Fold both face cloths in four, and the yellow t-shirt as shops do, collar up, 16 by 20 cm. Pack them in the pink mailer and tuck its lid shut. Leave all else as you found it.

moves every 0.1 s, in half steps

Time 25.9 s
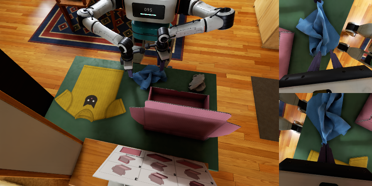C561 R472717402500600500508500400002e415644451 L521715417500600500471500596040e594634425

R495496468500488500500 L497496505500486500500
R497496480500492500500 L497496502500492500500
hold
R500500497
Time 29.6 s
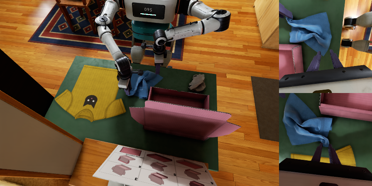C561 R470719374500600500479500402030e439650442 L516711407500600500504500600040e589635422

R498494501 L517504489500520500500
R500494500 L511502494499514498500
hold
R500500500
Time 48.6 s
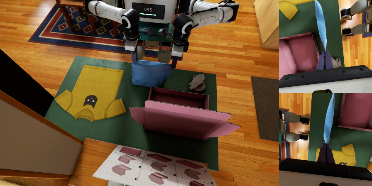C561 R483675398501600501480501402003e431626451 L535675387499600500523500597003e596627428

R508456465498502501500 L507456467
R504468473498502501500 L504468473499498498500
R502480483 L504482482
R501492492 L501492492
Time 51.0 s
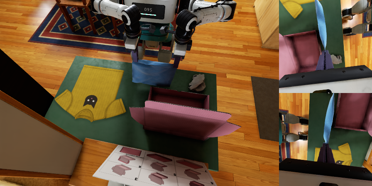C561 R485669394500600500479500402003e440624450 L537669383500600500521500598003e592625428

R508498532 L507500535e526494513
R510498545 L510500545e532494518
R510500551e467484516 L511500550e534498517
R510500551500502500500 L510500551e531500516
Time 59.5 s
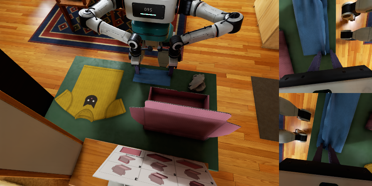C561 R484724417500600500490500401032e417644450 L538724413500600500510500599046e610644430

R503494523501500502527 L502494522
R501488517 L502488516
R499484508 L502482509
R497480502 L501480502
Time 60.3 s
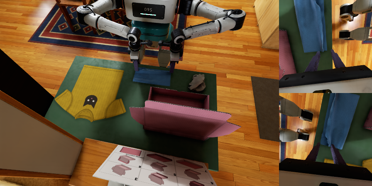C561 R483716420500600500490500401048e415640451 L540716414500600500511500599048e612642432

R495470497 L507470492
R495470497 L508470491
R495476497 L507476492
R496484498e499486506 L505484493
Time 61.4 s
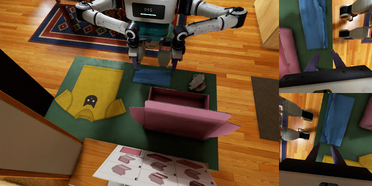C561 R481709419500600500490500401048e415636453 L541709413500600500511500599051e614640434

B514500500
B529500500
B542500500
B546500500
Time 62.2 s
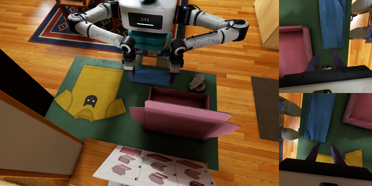C561 R476709396500600501490501401048e410636430 L536710390500600500511500599051e609640411

hold
hold
hold
hold
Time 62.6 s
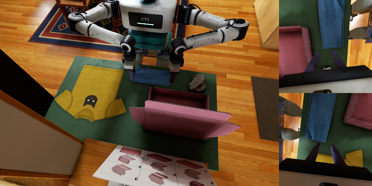C561 R477709397500600500490500401048e410636431 L537709391500600500511500599051e609640412

R491496502500498500500 L498498504500494500500
R482492504500496500500 L497498505500486500500
R471486508500492500500 L493494511500478500500
R462482510500488500500 L490492516500470500503
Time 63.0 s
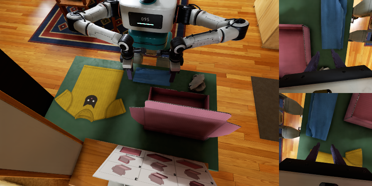C561 R473708398500600500493500400048e407636433 L536709392500600500501500600051e608639412

R457480511500488500500 L487492516500466500500
R458480508500488500500 L486494514500466500500
R461482508500488500500 L487496516500466500500
R461484508500488500500 L484496515500466500500
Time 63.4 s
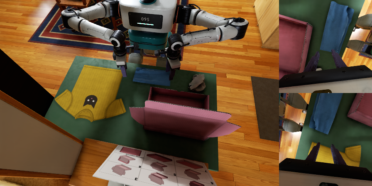C561 R464703400500600500502500400048e399635438 L533707395500600499475501597054e606638411

R462484510500488500500 L483496514500466500500e486484496
R465484507500488500500 L483498514503466500500e485482497
R468484508501488502500 L482498512501466502500e486488496
R468486508501488502500 L482498512500464500503
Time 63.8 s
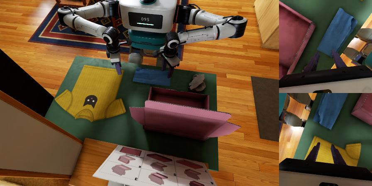C561 R456700402500600500512500401048e393635443 L529707398500600500450500587054e603635410

R469486506500490500500 L479500512500466500500
R469488506500490500500 L479502512500466500500
R472488507501490502500 L479502512500466500500
R474488506501490502500 L476502511500466500504
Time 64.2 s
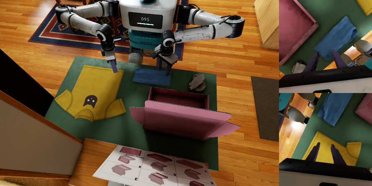C561 R450697403500600500520500402048e389636448 L524707401500600500429500571057e599632408

R474488506500490500500 L473502511500466500500
R474488506500490500500 L473502511501466502500e472484494
R475490507500488500500 L472502512501466502500
R477490506500488500500 L470504511500466500500
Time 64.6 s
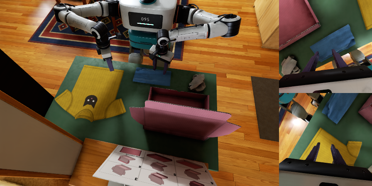C561 R444694405500600500528500404048e385636452 L518707404500600500413500550058e593629406

R478490505500490500500 L470506511500466500500
R480490503500490500500 L469506509500466500503
R482492504501490502500 L471504508500468500500
R484494502501492502500e494492512 L473504508500472500500
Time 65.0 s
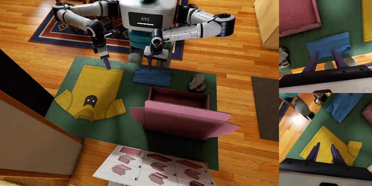C561 R439692406500600500536500407048e383637454 L512709406501600500404501526058e585627404

R488496502500494500500e496492511 L481504505501480502500
R494498502e497500505 L488504504501488502500
L494502502500494500500
hold
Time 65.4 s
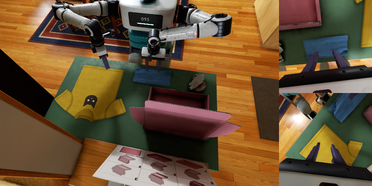C561 R438692406500600500538500408048e383636456 L509709407500600500401500515061e582626403

hold
R500500500
L500504500
L500520500
L499538498500502500500
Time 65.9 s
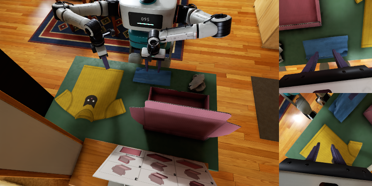C561 R438692406500600500538500408048e383636456 L509711406500600500401500515061e582627403

L497546500500504503500
L497548500e491516492
L499546498500502500500
L499542498500502500500
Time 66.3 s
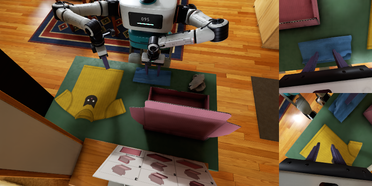C561 R438692406500600500538500408048e383636456 L508720406500600500402500517061e580631400

L499526498
hold
L500500500
hold
hold
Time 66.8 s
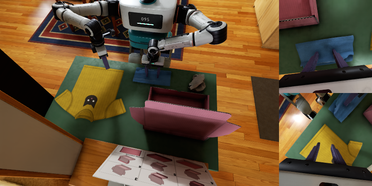C561 R438692406500600500538500408048e383636456 L508725406499600500402499518061e579633400

L500502500
hold
L500502500
L500502500
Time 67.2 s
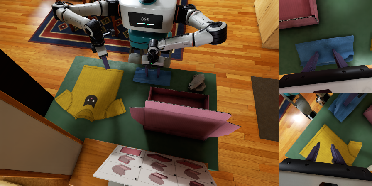C561 R438692406500600500538500408048e383636456 L508725406499600500402499518061e579633400

hold
L500502500
hold
hold
hold
L500500500500500500492
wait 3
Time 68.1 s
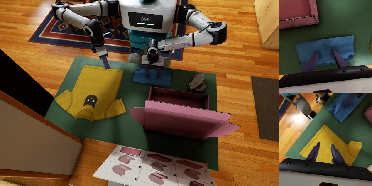C561 R438692406500600500538500408048e383636456 L508725406499600500402499518061e579633399

hold
hold
L500500500500500500492
hold
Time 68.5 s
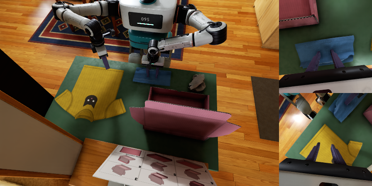C561 R438692406500600500538500408048e383636456 L508725406499600500402499518045e579633399

L500502500
hold
L500502500500500500492
L500502500
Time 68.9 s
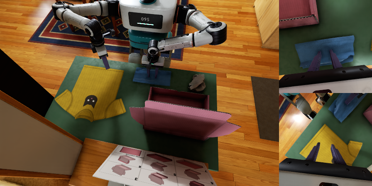C561 R438692406500600500538500408048e383636456 L508726406499600500402499518037e579634399

hold
L500504500
L500504500500500500493
hold
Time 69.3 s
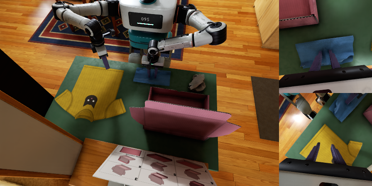C561 R438692406500600500538500408048e383636456 L508726406499600500402499518030e579634399

L500504500500500500497
hold
L500504500500500500494
hold
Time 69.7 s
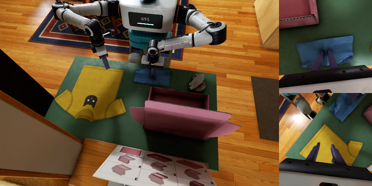C561 R438692406500600500538500408048e383636456 L508726406500600500402500518021e579634399

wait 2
L500502500500500500492
hold
L500504500
hold
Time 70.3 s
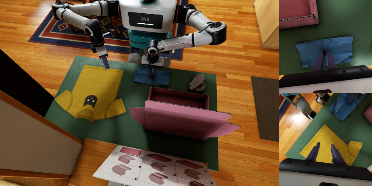C561 R438692406500600500538500408048e383636456 L508726406500600500402500518014e579634399

L500504500500500500493
L500504500500500500493
L501504502500500500495
hold
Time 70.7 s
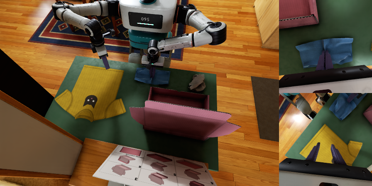C561 R438692406500600500538500408048e383636456 L508726406499600500402500518002e579634399

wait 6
L500504500500500500512
hold
L501502502
hold
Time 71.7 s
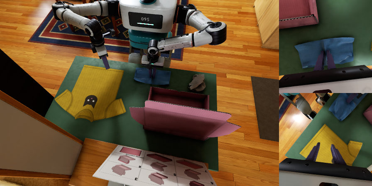C561 R438692406500600500538500408048e383636456 L508726406499600499402499518014e579634399

hold
hold
L500504500502500499510
hold
L502502499
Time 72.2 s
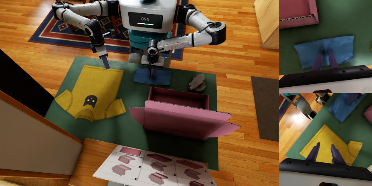C561 R438692406500600500538500408048e383636456 L508726406500600500402500518024e578634399

hold
L500502500500500500511
hold
hold
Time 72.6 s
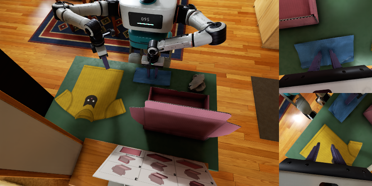C561 R438692406500600500538500408048e383636456 L508726406500600500402500518035e579634399

hold
L500502500500500500510
hold
hold
hold
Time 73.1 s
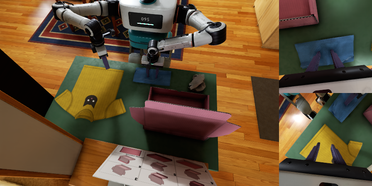C561 R438692406500600500538500408048e383636456 L508726406500600500402500518044e579634399

L500502500500500500511
hold
hold
hold
L503502500500500500511
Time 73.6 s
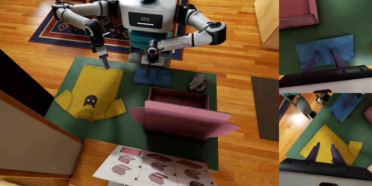C561 R438692406500600500538500408048e383636456 L508726406500600500402500518055e579634399

hold
L500502500
hold
hold
hold
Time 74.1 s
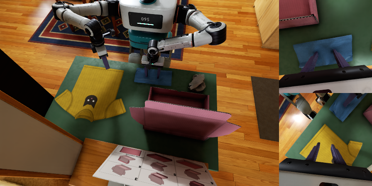C561 R438692406500600500538500408048e383636456 L508726406500600500402500518066e579634399

L503478500
L504458499500500500493
L506448501
L511450504500500500484
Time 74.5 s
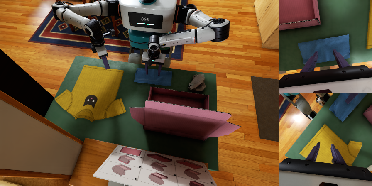C561 R438692406500600500538500408048e383636456 L509719406500600500402500518066e581631401

L516450508
L520456509
L513474507502500499500
hold
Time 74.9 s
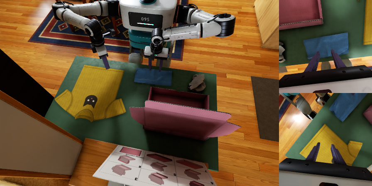C561 R438692406500600500538500408048e383636456 L512710408500600500402500518050e586627404

L500500500
hold
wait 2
L516502495501500502500
L535504490501498504496e545506515
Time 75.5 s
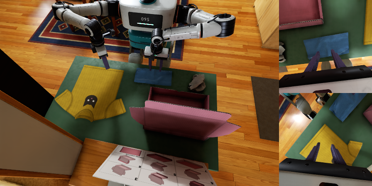C561 R438692406500600500538500408048e383636456 L513710408500600500402500518050e588628404

L557510485501498504500
L570518483499496506494
R500500500 L569530484501496507500
L558536487502498506500
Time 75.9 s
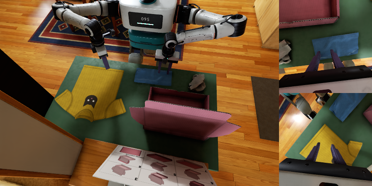C561 R438692406500600500538500408048e382636456 L526713404495600500401495516044e605634411

L545544490501498504500
L532548492500498503500
L520540497
L510528497500500500500
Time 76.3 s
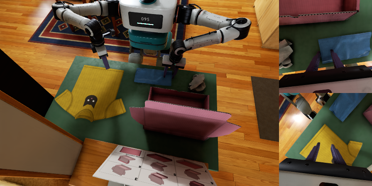C561 R438692406500600500538500408048e382636456 L535723402491600501401491515044e613641415

L504514499
L502504499500500500500
L500500500
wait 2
L500502500
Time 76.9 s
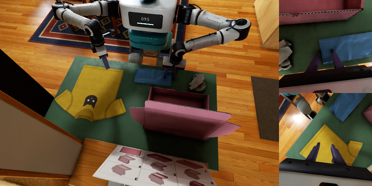C561 R438692406500600500538500408048e383636456 L535725402491600501402491515044e614642415

hold
L500504500
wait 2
L500502500
hold
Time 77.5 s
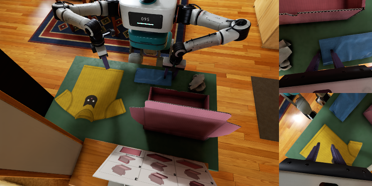C561 R438692406500600500538500408048e383636456 L535726402491600501402491515044e613643415

hold
L498502501500500500495
L496502501
L496502501501500502490
L493502501
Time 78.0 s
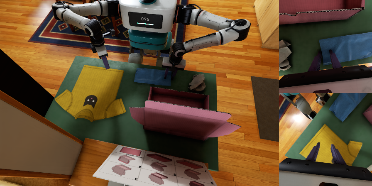C561 R438692406500600500538500408048e383636456 L535726402491600501401491515035e613643414

L493502501500500500495
L491502502
L493502501500500500494
L493502501
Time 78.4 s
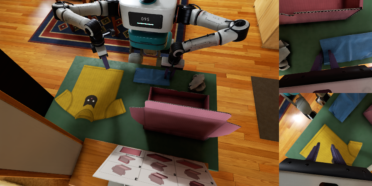C561 R438692406500600500538500408048e383636456 L534726402492600501401492515024e611642413

L493502501501500502495
L493504501
L493502501500500503494
L491502502
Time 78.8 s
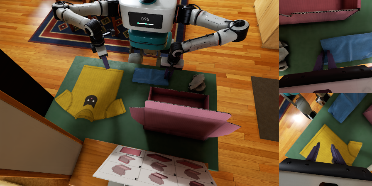C561 R438692406500600500538500408048e383636456 L532726402491600501401491515014e611642412

L494504502500500500493
L493504501500500500493
L491504502
hold
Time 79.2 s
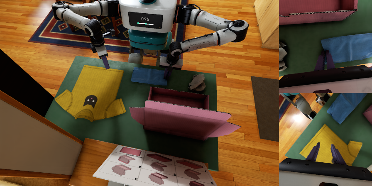C561 R438692406500600500538500408048e383636456 L530726403491600501402491515008e609642412

hold
hold
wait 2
L504494499500502497520
L508486501501502492540
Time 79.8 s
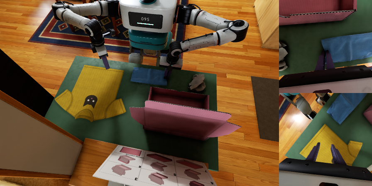C561 R438692406500600500538500408048e383636456 L531725403492600501402492515005e609642411

L506478501500500490500
L503470500499500493500
L503480500
L500494500
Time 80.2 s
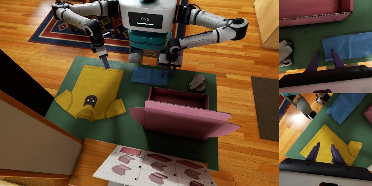C561 R438692406500600500538500408048e383636456 L532720403496600501401496515048e607639411

hold
hold
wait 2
L488508502
L478516502499502498500
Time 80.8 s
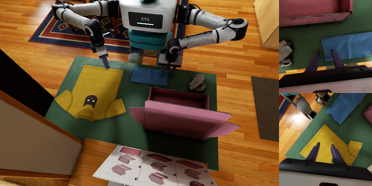C561 R438692406500600500538500408048e383636456 L531721403496600501401496515048e606639410

L481522502
L491524502
L498516501498500501500
hold
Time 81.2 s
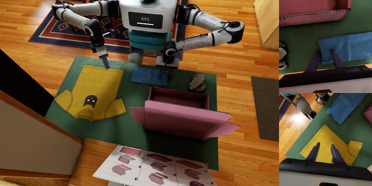C561 R438692406500600500538500408048e383636456 L528725403497600501401497516048e603640407

hold
hold
L500502500
L500504500
hold
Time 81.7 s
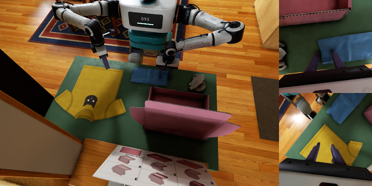C561 R438692406500600500538500408048e383636456 L528726403497600500401497516048e603640407

L500502500
L500504500
hold
L500502500
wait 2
L498502501500500500495
